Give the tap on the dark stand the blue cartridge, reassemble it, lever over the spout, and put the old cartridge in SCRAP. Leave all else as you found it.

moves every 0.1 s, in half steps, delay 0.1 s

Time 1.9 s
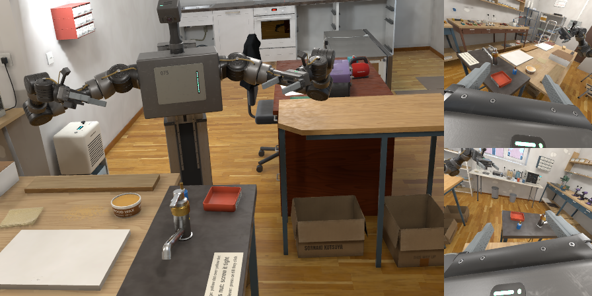C521 R382611674593518467478456413110e297635745 L540613679416517448448504585110e599639766

hold
R500496500 L500496500
R500484500e500484500 L500484500e500484500
R500470500e500468500 L500470500e500468500
R500454500e500454500 L500454502e500454500
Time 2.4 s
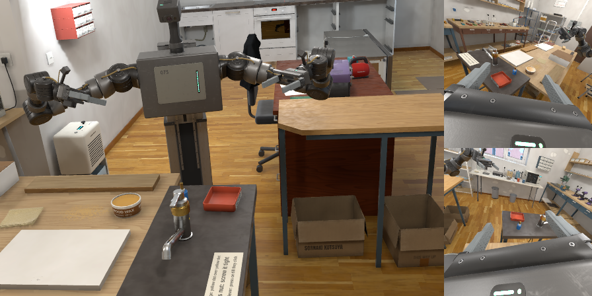C521 R382608673593518467478456413110e297634744 L540611679416517448448504585110e599638766

R500446502e500450498 L500446502e500450498
R500442500e500448496 L500442500e500448496
R500450500e500454498 L500452500e500452498
R500454500e500456498 L500454500e500454500
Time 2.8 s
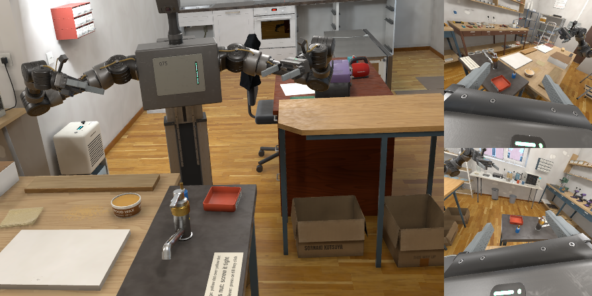C521 R382597674593518467478456413110e297624744 L540600679416517448448504585110e599628766

R500456500e500456500 L500454500e500456500
R500458500e500458500 L500458500e500458500
R498460500e500460502 L500460500e500460500
R500462500e500460502 L500462500e500460502
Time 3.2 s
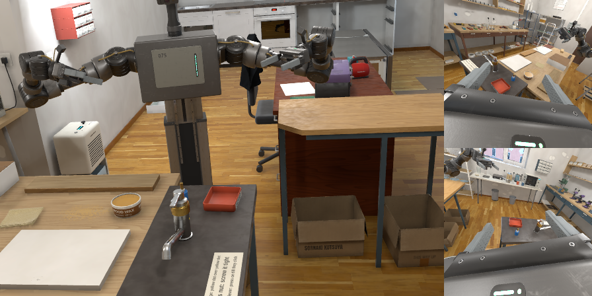C521 R382589674593518467478456413110e297615744 L540591679416517448448504585110e599619766

R500460500e500458502 L500460500e500458502
R500464502e498460504 L500464500e500460504
R500476502e498470506 L500474502e500470504
hold
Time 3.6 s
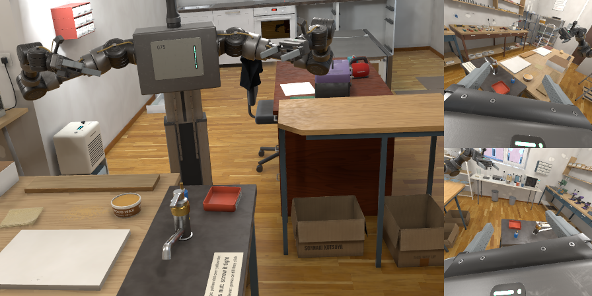C521 R382581674593518467478456413110e297607744 L540584679416517448448504585110e599610766

hold
R500500498
hold
hold
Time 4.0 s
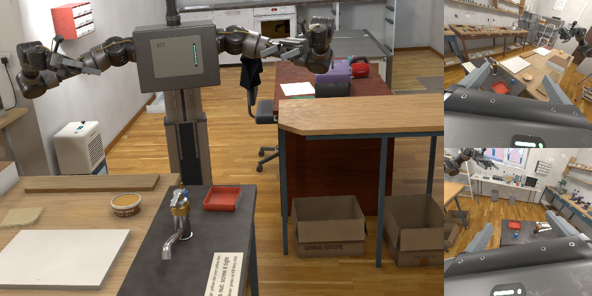C521 R382581673593518467478456413110e297605745 L540583679416517448448504585110e599609767

B500500501
L500500500 B500500508
B500500518
B500500530
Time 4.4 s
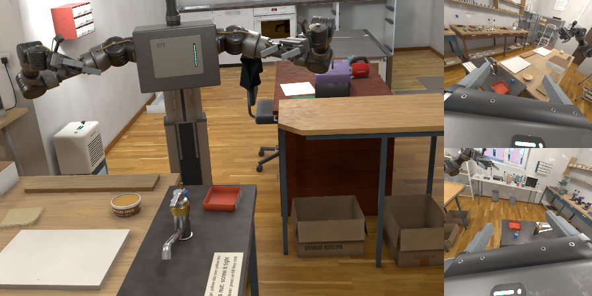C521 R384581673593518468479456413110e297605744 L541583680417517447447504585110e599609767

R504498500 L504500502 B500500541
B500500550
R504498500 L504498504 B500500558
B500500567
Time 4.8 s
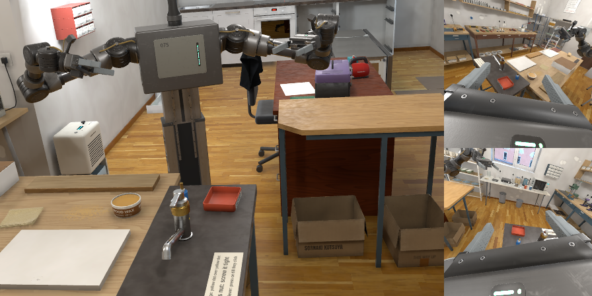C521 R400581666596518480489456411110e305605728 L556583693424517438437504578110e603609784

R502500500 B500500573
L502500502 B500500578
B500500582
B500500585
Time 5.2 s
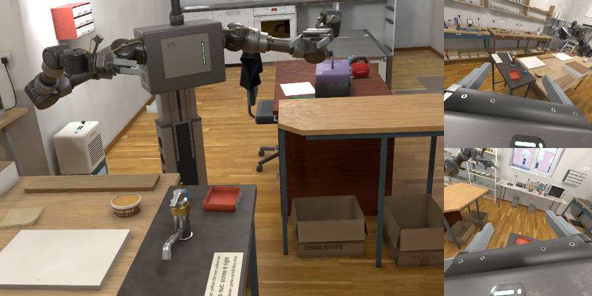C521 R431581660598518500508456410110e323605702 L577583718438517423422504563110e604609816

B500500586
R500498502 B500500585
B500500583
B500500580
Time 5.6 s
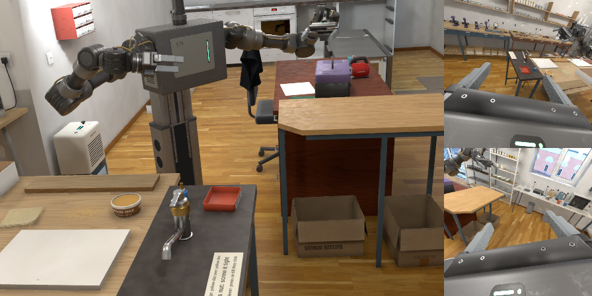C521 R466581661595518524530456415110e352605675 L594583753458517411410504543110e597609854

B500500574
B500500567
B500500559
B500500550
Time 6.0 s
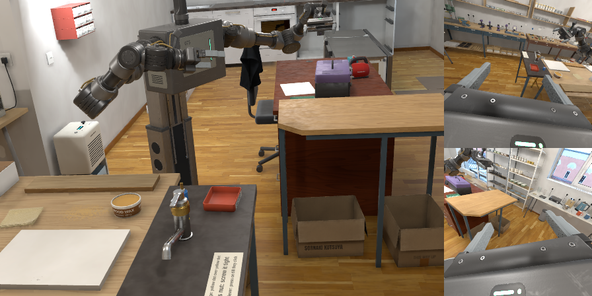C521 R496580669588518543547456423110e382605658 L602583785478517404403504523110e583609885

R496500498 L498500496 B500500541
B500500532
B500500520
R498500498 L500498498
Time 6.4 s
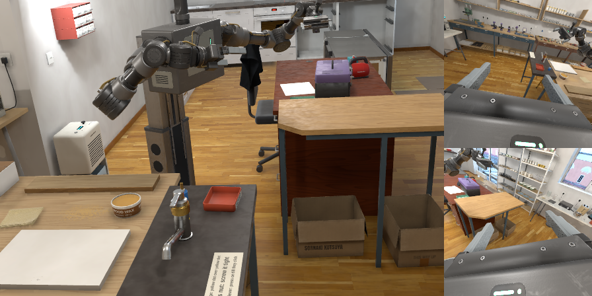C521 R510580675583518552555456429110e400605652 L603583802489517402401504512110e572609902

L500498496 B506500495
R496500496 B517500480
B531499464
R507506490 L507506490 B543498449
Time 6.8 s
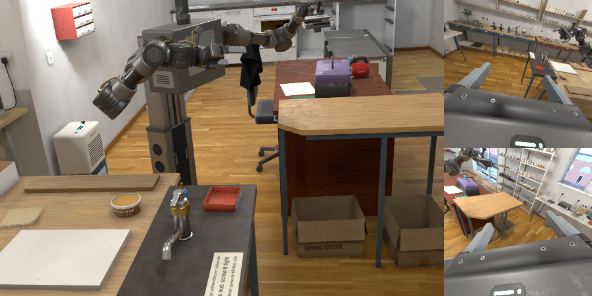C521 R509580672585518550553456427110e402605651 L606582797486516402401504515110e575609899

R507506490 L507506488 B554497437
L505504488 B560496430
R498502494 L500498492 B564496426
R494500498 B564496425
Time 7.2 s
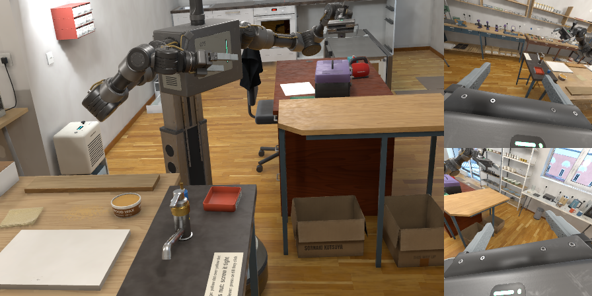C521 R502581647592518534539456419110e392605648 L620584752468516407405504533110e605609864

B563496427
B557496433
B550497442
B537498457
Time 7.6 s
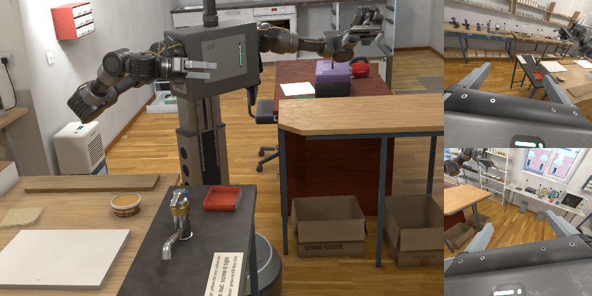C521 R488581623597518515522457413110e380605647 L625583702450517415414504551110e634609813

R497496508 L497496510 B525499471
R499494512 L497496514 B512499487
L501496516
R502496508
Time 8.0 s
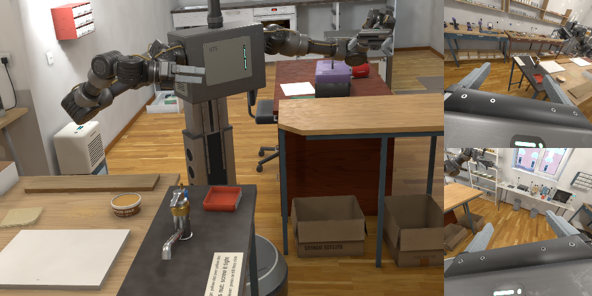C521 R482581615598518508515457411110e375605646 L624583684444517419418504557110e643609789

hold
hold
hold
R493516486508512503460 B500500500
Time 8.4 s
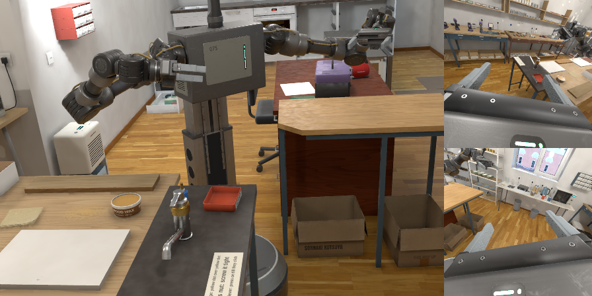C521 R483581616598518508516456411110e376605646 L625583686445517418418504557110e643609790

R487530481515524509460
R485540477519532511460
R482542475519532511460
R482544471521532511472
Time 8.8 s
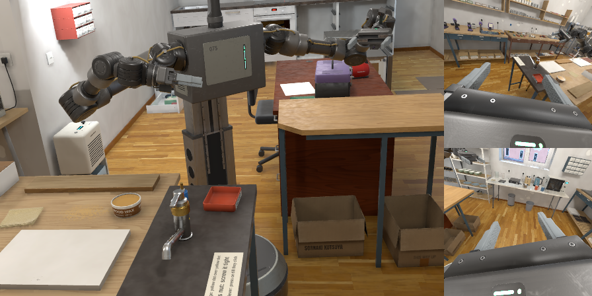C521 R481587612597524494502466406073e372605649 L625583686445517418418504557110e643609790

R482544469521534513500
R482546471521534513500
R482544473519532513500
R480544473519532511500
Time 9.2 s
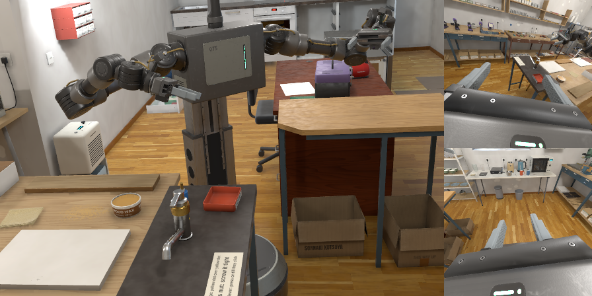C521 R477596606591534476482480404052e368603653 L625583686445517418418504557110e643609790

R480542473519532511500
R480546473521534513500
R480544473521534513500
R480544473521534511500
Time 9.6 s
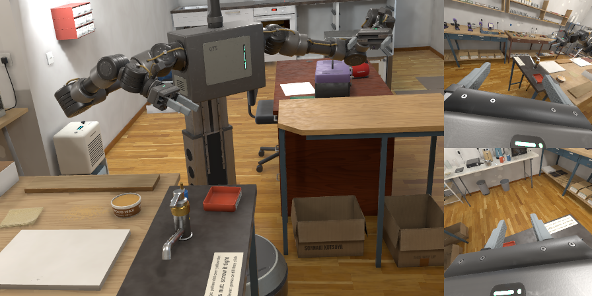C521 R473605601581545462462491408052e368601653 L624583686445517418418504557110e643609790

R478544475521532511500
R478546475521532513500
R478544475519532513500e528498472
R479544477519534513500e522488475
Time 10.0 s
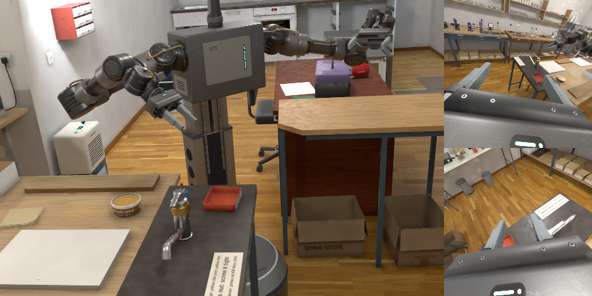C521 R469614595567557452442499418052e372602649 L624583686445517418418504557110e643609790

R479544477521534513500e520480475
R479544477521532511500e524478474
R479544477521532513500e526480472
R477544479521532513500e534482470
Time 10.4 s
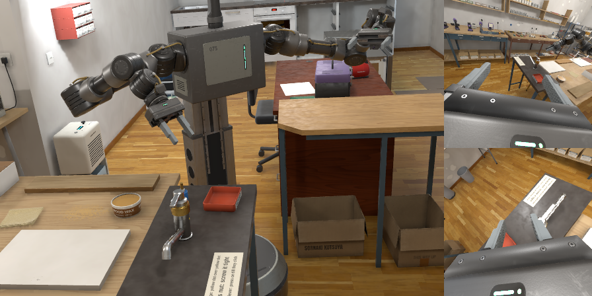C521 R465623590550569448425505434052e377599644 L625583686445517418418504557110e643609790

R477544479521534513500e534476470
R479546479521534513500e530468472
R481544479519532513500e530454474
R483544483519532513500e534452474 Le500500498
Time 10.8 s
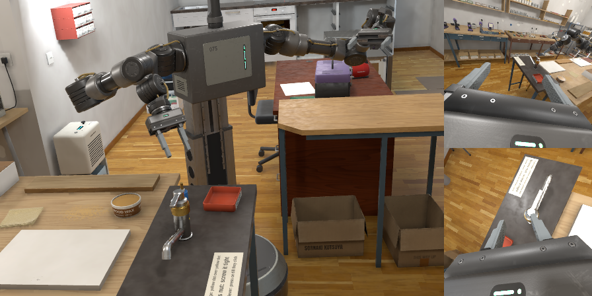C521 R460632586531580449411506454052e383594638 L625583686445517418418504557110e643609790

R483546483521534513500e538454474 Le500500500
R485546483521534511500e544460473 Le500500500
R487546483519532511500e547464475
R491544485515524509500e545476477
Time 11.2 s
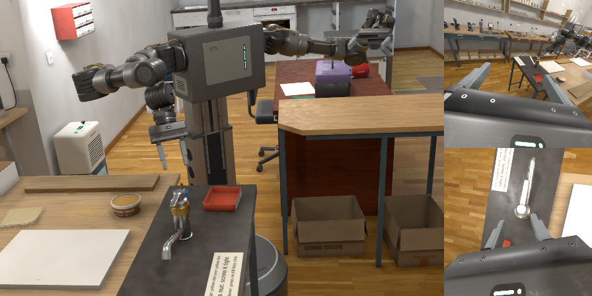C521 R457642582513589456403503477052e391585633 L625583686445517418418504557110e643609790

R495540488510516507500e533488484
R498524494e519492491
R498510498
hold
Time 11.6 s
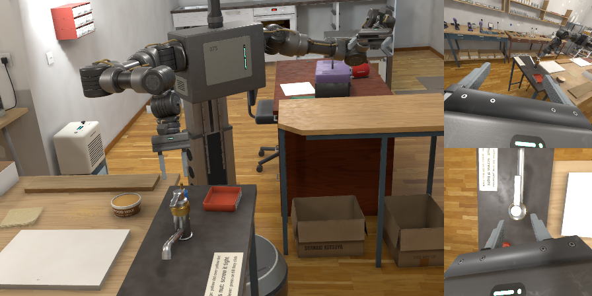C521 R456648580505592461401500487052e398581630 L625583686445517418418504557110e643609790

R500500500500500500500
hold
hold
hold
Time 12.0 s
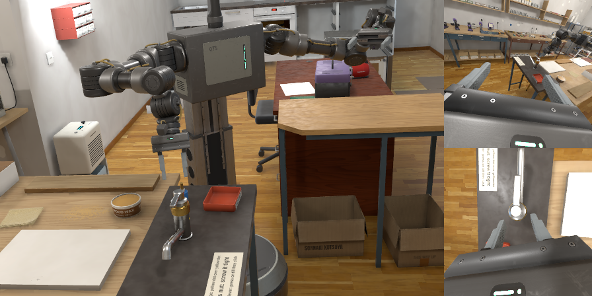C521 R456648580505592461401500487052e398581630 L625583686445517418418504557110e643609790

hold
R503516486
R508534471e516502493
R510550465e521498491
R508552471500498500500e518498493
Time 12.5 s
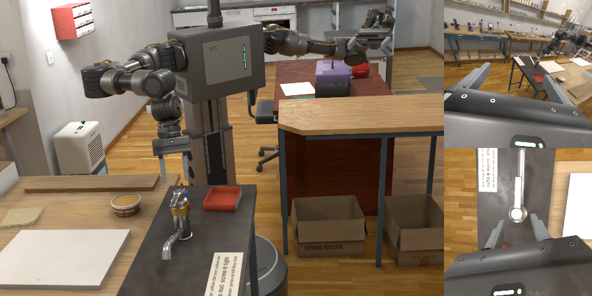C521 R457652577505592461401500487052e399582629 L624583686445517418418504557110e643609790

R503546484
R500534496
R498518502
hold
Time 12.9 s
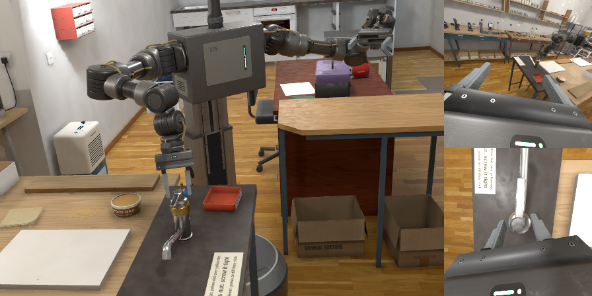C521 R458661573505592461401500486052e402582628 L625583686445517418418504557110e643609790

hold
hold
hold
R500498500
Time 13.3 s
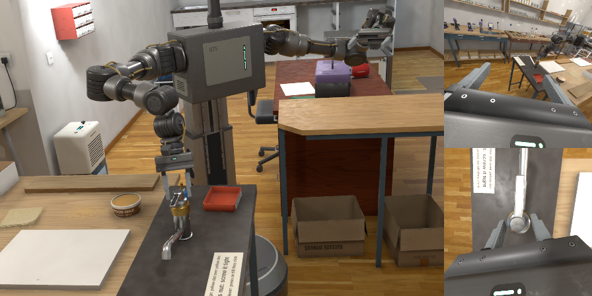C521 R458662573506592461401500486052e402583628 L625583686445517418418504557110e643609790

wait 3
R500498500500500500460
R500498500500500500460
R500500500500500500460
R500500500500500500460
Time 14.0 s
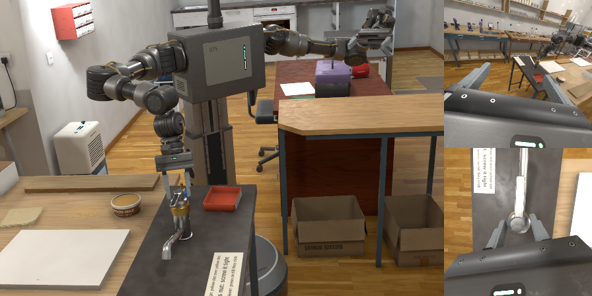C521 R458661573506592461401500486041e402583628 L625583686445517418418504557110e643609790

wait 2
R500496500
R500484500
R500472500
R500456500
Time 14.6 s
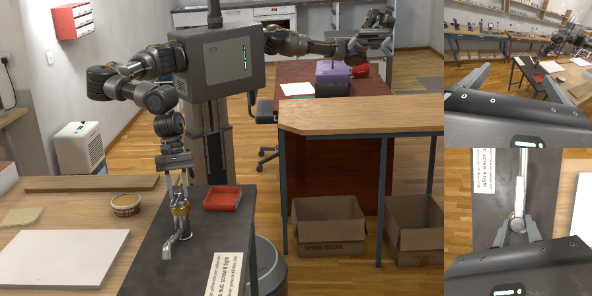C521 R458661573506592461401500486031e402583628 L625583686445517418418504557110e643609790

R492460504500498500500
R478466507504496500500
R457482513506492500500
R435504520508490500500
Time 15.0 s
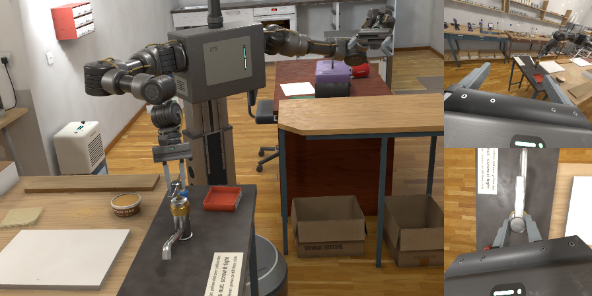C521 R456653574506592462401500485031e400579629 L625583686445516418418504557110e643609790

R427536525510488501500
R433566524510486499500
R451588517510486499500
R465606512512484499500e486534507
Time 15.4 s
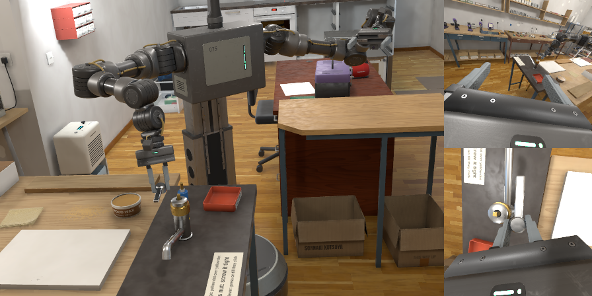C521 R443659578509594468403502476031e389582634 L624583686445517418418504557110e643609790

R481610509512484501500
R490604507510486499500
R494594506508488500500
R496576504506490500500
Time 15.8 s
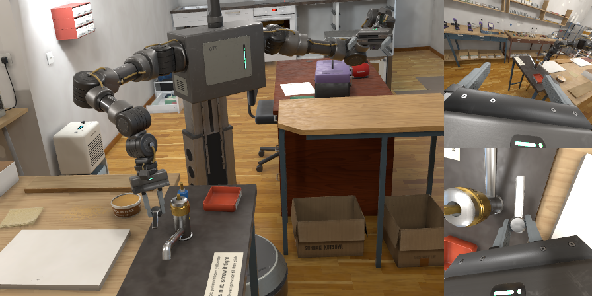C521 R438681580512597478406504466031e389590634 L625583686445517418418504557110e643609790

R498556504504492500500
R498540502
R500524500
hold
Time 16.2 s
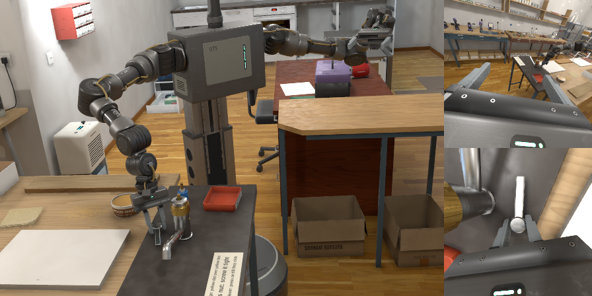C521 R437694581513597482408505461031e392596633 L625583686445517418418504557110e643609790

hold
hold
R500506500502500500535
hold
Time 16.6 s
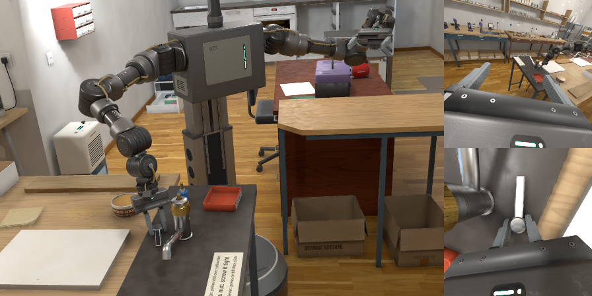C521 R437694581513597481408505461031e392596633 L625583686445517418418504557110e643609790

hold
L500500498
hold
hold
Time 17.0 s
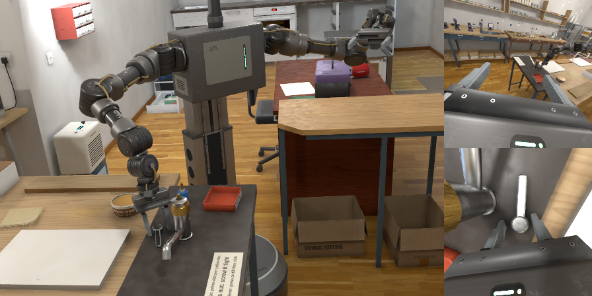C521 R439694581513597481408505461060e392597633 L625583687445516418418504556110e643609790

R492502497
R492482497500502500500
R496456498500504500500
R500424498496508500500
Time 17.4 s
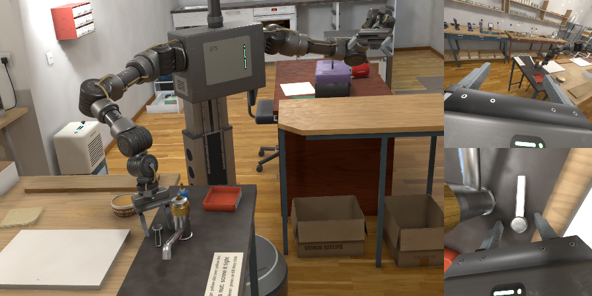C521 R437693581513597482408505462066e392596633 L625583686445517418418504557110e643609790

R502402500496510502500
R502386498494514502500
R506384496494514500500e490448505 Le500500500
R519396491494514500500
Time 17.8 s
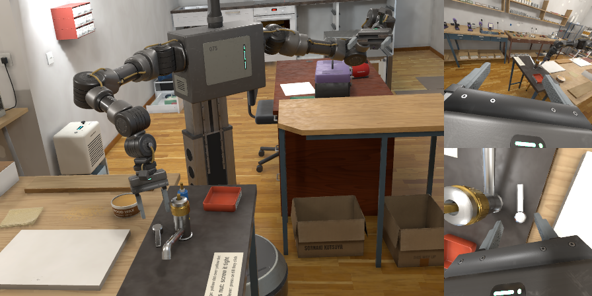C521 R438675580511597478405503468066e388588635 L625583686445517418418504557110e643609790

R537410488496514502500
R561434482496514502500
R579456477496514502500
R575490477496512502500
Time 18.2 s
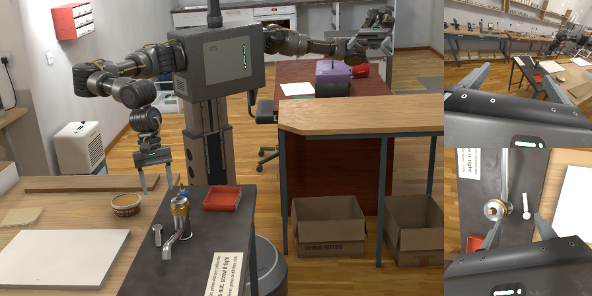C521 R444656578508596473403502478066e392580633 L624583686445517418418504557110e643609790

R563514482496508502500
R535540490496506500500
R516550495498506500500
R502548498
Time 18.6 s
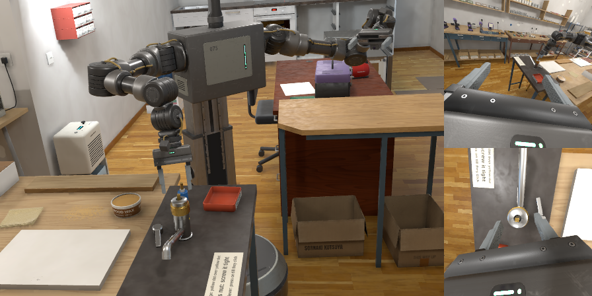C521 R458658574505595470401500484066e404581627 L625583686445517418418504557110e643609790

R500534500
R500518500
hold
hold
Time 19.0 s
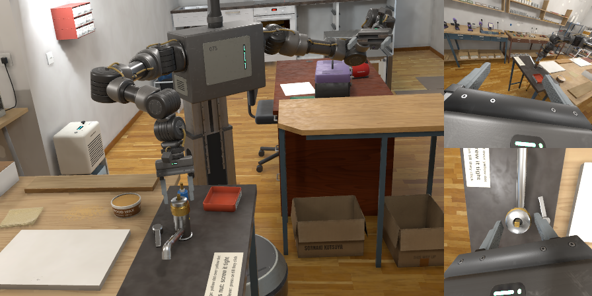C521 R458665574504595470401500486066e405584626 L625583686445517418418504557110e643609790

hold
hold
R500498500
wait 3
R500500500500500500460
R500500500500500500460
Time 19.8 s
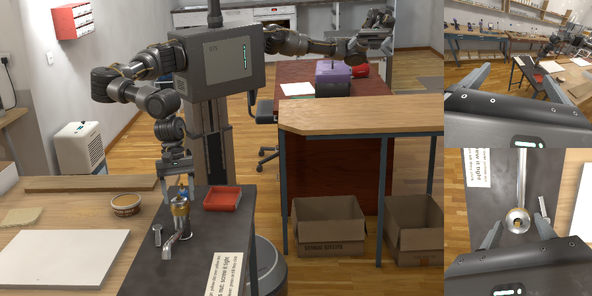C521 R458665574504595470401500486066e405584626 L625583686445517418418504557110e643609790

R500500500500500500460
R500500500500500500460
R500500500500500500460
R500500500500500500490
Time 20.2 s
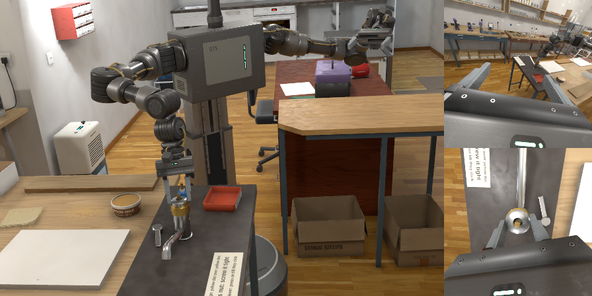C521 R458665574504595470401500486048e405584626 L625583686445517418418504557110e643609790

R500494500500500500490
R500484500500500500490
R500474500
R500468500
R498462502
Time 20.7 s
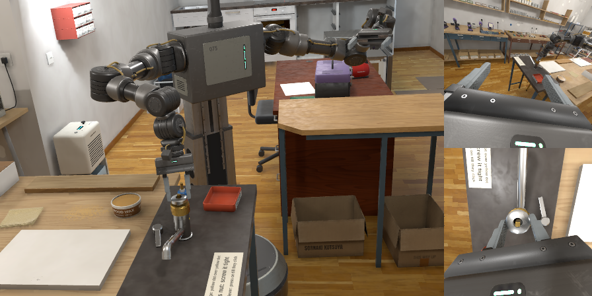C521 R458663574504595470401500486047e405583626 L625583686445517418418504557110e643609790

R498452504e494468504
R493456516e487458509
R488472535500502500500e475466514
R481498555e469476516
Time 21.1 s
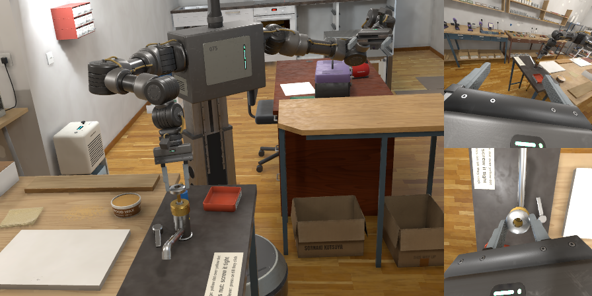C521 R457654575504595470401500486047e404577627 L625583686445517418418504557110e643609790

R474526570500502500500e461494518
R473554574e461518516
R474578568502502500500
R481592553
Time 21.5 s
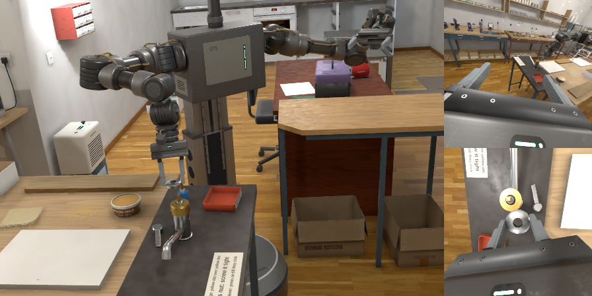C521 R453658588504595469401500487047e396576631 L625583686445517418418504557110e643609790

R486602539502504500500
R492600527
R495594514
R497582508
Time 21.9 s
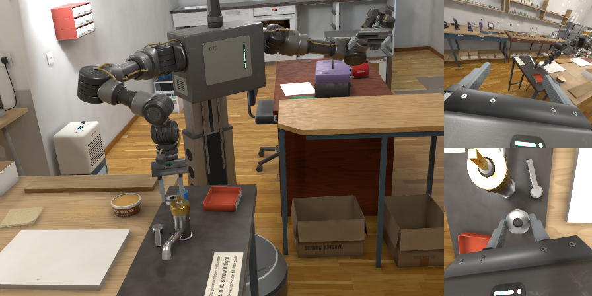C521 R450678597503595470401500490047e394586631 L625583686445517418418504557110e643609790

R498566504500502500500
R500550502
R500536500
R500520500
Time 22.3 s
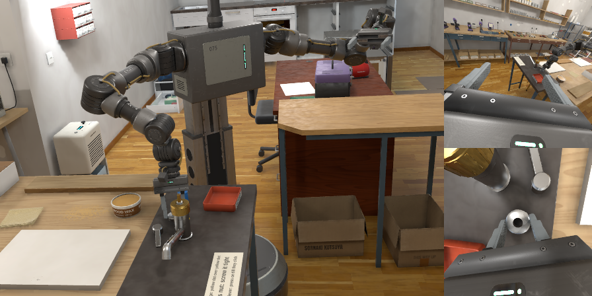C521 R449692598503596471400500491047e396593630 L625583686445517418418504557110e643609790

R500508500
hold
hold
hold
